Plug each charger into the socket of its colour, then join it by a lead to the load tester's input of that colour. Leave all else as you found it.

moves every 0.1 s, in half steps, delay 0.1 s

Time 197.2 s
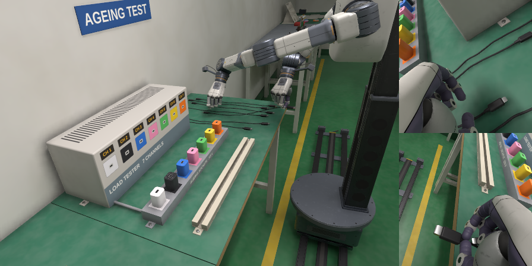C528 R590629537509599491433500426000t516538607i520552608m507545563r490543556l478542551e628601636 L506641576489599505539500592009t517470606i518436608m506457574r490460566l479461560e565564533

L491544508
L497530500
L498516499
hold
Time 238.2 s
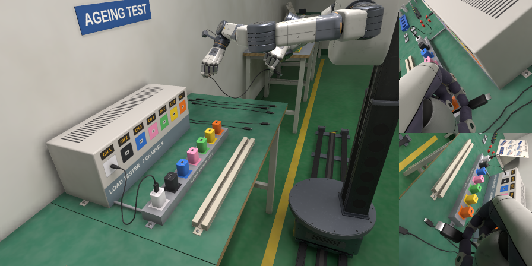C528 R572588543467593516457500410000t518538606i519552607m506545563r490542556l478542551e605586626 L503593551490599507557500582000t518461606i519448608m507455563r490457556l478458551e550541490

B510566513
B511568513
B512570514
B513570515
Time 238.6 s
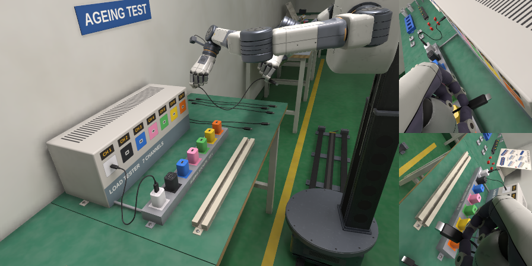C528 R560588513467593515460500408000t518538606i519552607m506545563r490542556l478542551e590586598 L491593519490599507553500585000t518461606i519448608m507455563r490457556l478458551e540541460

B514570515
B514569514
B514567513
B515565513
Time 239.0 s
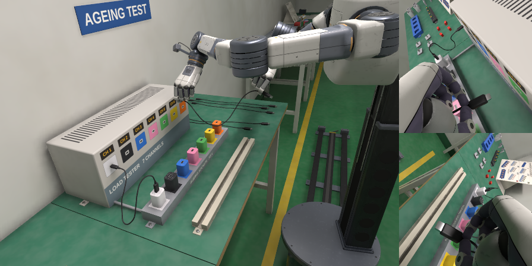C528 R547588481466593513464500407000t518538606i519552607m506545563r490542556l478542551e573586567 L477593483489599506550500587000t518461606i519448608m507455563r490457556l478458551e529541427

B515561512
B514556512
B513550511
B512546509
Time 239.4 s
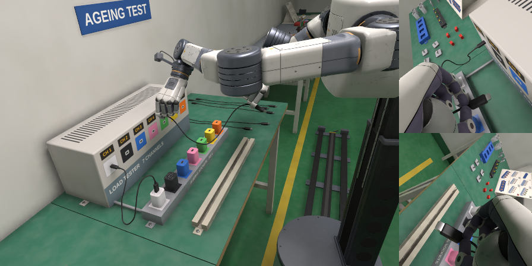C528 R536588452466593512468500405000t518538606i519552607m506545563r490542556l478542551e558586539 L466594452489599506546500589000t518461606i519448608m507455563r490457556l478458551e520541398

L502498504 B511539508
B509533507
B507526505
B506518504
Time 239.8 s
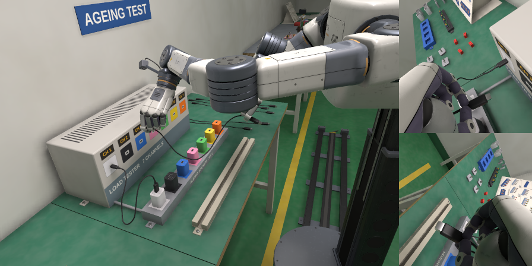C528 R528588433465593511470500405000t518538606i519552607m506545563r490542556l478542551e549586521 L459593431489599506544500590000t518461606i519448608m507455563r490457556l478458551e514541379

B503510502
hold
hold
hold
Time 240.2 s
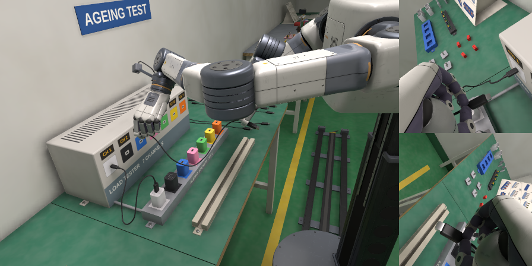C528 R526588427465593511471500404000t518538606i519552607m506545563r490542556l478542551e546586515 L456593425489599506543500590000t518461606i519448608m507455563r490457556l478458551e512541373

hold
hold
hold
hold
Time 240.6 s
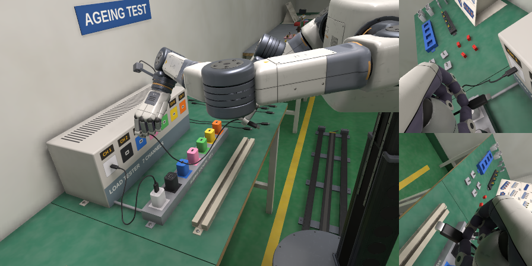C528 R526588428465593511471500404000t518538606i519552607m506545563r490542556l478542551e546586516 L457593425489599505543500590000t518461606i519448608m507455563r490457556l478458551e512541373

hold
hold
R490506497503500510500 L498508503
R478510496507500521500 L496516505502500501500
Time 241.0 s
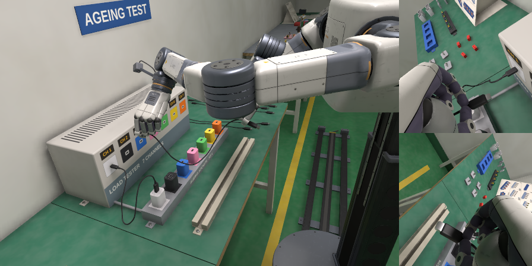C528 R527588428465593511471500404000t518538606i519552607m506545563r490542556l478542551e546586515 L457593425489599505543500590000t518461606i519448608m507455563r490457556l478458551e512541373

R467516494509500530500 L494522508500500503500
R459520494512500537500 L494526508500500503500
R458524492512500540500 L491530511500500503500
R456524491512500543500 L491534511502500504500
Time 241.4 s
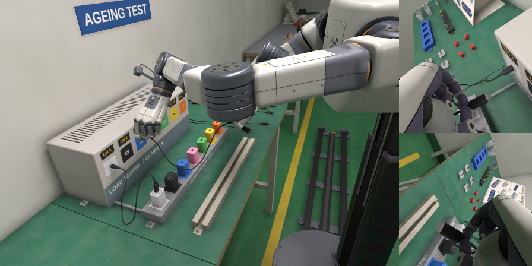C528 R520591427449585516471500404000t518538606i519552607m506545563r490542556l478542551e545585516 L456597427488599506543500590000t518461606i519448608m507455563r490457556l478458551e512543374

R456522491512500543500 L490536513502500504500
R456522491511498541500 L489538511502498504500
R456524491512498540500 L490538513502500504500
R455526493512500540500 L490538513502500504500
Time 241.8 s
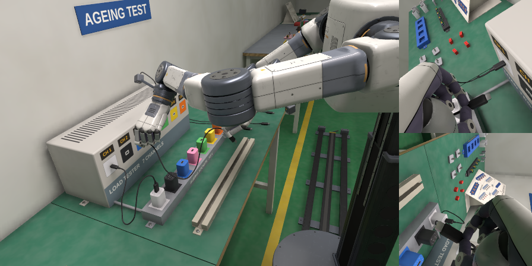C528 R511595425428566522471500404000t518538606i519552607m506545563r490542556l478542551e545585516 L453604429485599507543500590000t518461606i519448608m507455563r490457556l478458551e512547377

R455524493512500540500 L491536511
R455524493511500541500 L492532507e500512516
R455524493512498543500 L493532505500500503500e500510513
R454528494514498541500 L493530505
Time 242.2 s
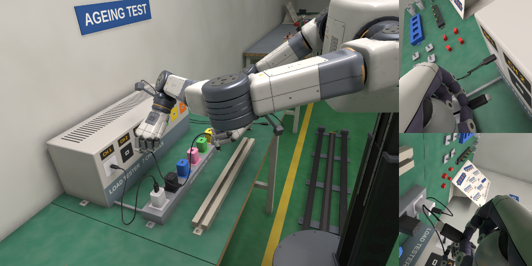C528 R501598424413542527471500404000t518538606i519552607m506545563r490542556l478542551e546586516 L452611431484598508543500590000t518461606i519448608m507455563r490457556l478458551e513551380

R450542496512498537500e502506494 L495526503
R446556501510500533500e506508492 L495522503
R454562507506500522500 L496520502
R467556510 L498518503
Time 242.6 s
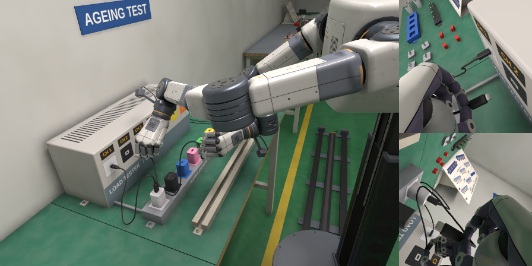C528 R491605424406516529471500404000t518538606i519552607m506545563r490542556l478542551e547587515 L450616432483598508543501590000t518461606i519448608m507455563r490457556l478458551e513553382

R481534508
R492514504 L500502500
R500502500500500500500
hold
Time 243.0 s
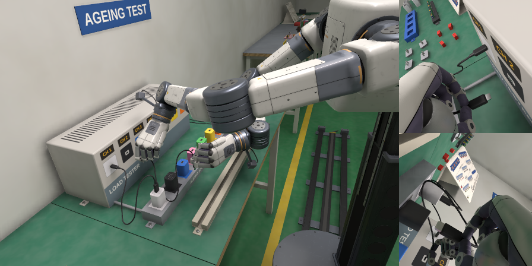C528 R486613425405512529471500404000t518538606i519552607m506545563r490542556l478542551e548589514 L450619432483598508543500590000t518461606i519448608m507455563r490457556l478458551e513554383

hold
hold
hold
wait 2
L489498501506496492500
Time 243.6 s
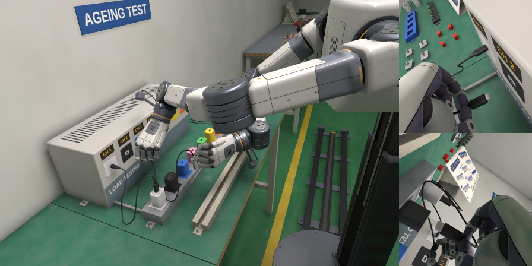C528 R487613425405512529471500404000t518538606i519552607m506545563r490542556l478542551e548589514 L450618432483598508543500590000t518461606i519448608m507455563r490457556l478458551e513554383

L478498506512492484500
L471498508513490480500
L471500511513490480500
L473498509510492485500
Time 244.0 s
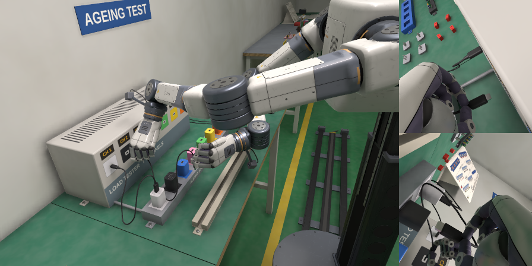C528 R486613425405512529471500404000t518538606i519552607m506545563r490542556l478542551e548589514 L446618433492599514538490592000t518461606i519448608m507455563r490457556l478458551e513554387

L478498508506496492500
L486498505
R500500500
hold
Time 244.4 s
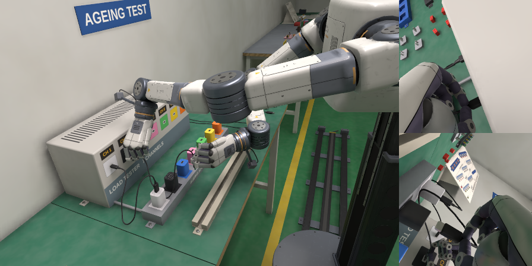C528 R487613425405512529471500404000t518538606i519552607m506545563r490542556l478542551e548589514 L443618435497598518535484592000t518461606i519448608m507455563r489457556l478458551e513553394

L500500500
hold
L499502502
L495502503
L493502505
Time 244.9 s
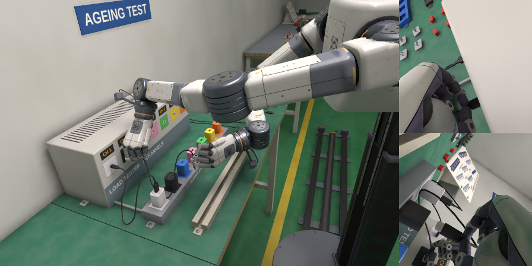C528 R486613425405512529471500404000t518538606i519552607m506545563r490542556l478542551e548589514 L442618435497598518535485593000t518461606i519448608m507455563r490457556l478458551e513553394

L492500507
L488498509500502500500
L483498512500504500500
L478498516
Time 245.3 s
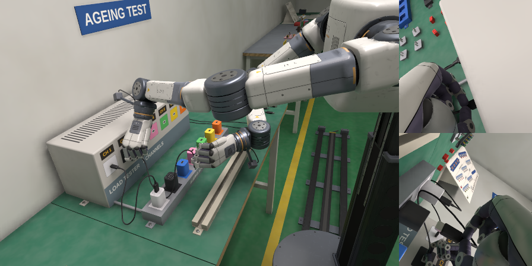C528 R487612425405511529471500404000t518538606i519552607m506545563r490542556l478542551e548589514 L442618435498598517535485592000t517461606i519448608m507455563r490457556l478458551e514553396

L474498517500504503500
L472498519500506503500
L471498518t505478484i505522483l500500499
hold
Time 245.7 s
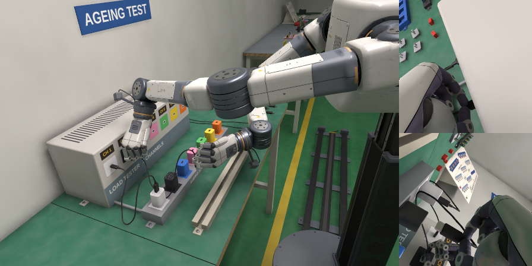C528 R488612424405511529471500404000t518538606i519552607m506545563r490542556l478542551e548589514 L442618435498599517537485592000t515461606i519447609m507455563r490457556l478458551e514554399

L472496519
hold
Lt507478484i506523481
hold
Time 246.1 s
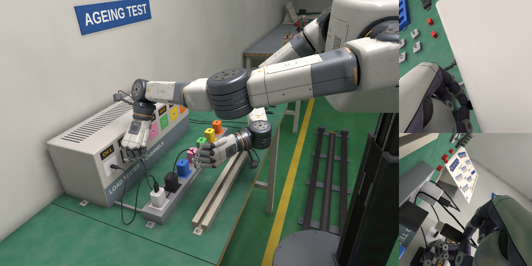C528 R488612424405511529471500404000t518538606i519552607m506545563r490542556l478542551e548589514 L441619435498599517536485592000t514460606i519446609m507455563r489457556l478458551e514554399

hold
hold
L470492525
L468492528
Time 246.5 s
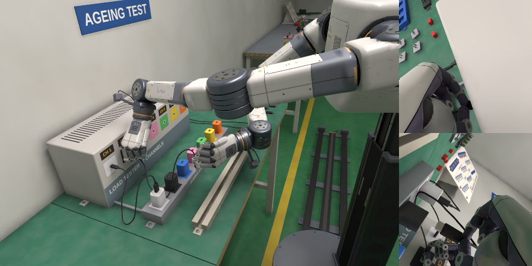C528 R488612424405511529471500404000t518538606i519552607m506545563r490542556l478542551e548589514 L441619435498599517536485592000t514459607i519446610m507455563r489457556l478458551e514554399

L468492528t507478483i506524480
hold
hold
Lt510481485i506524481
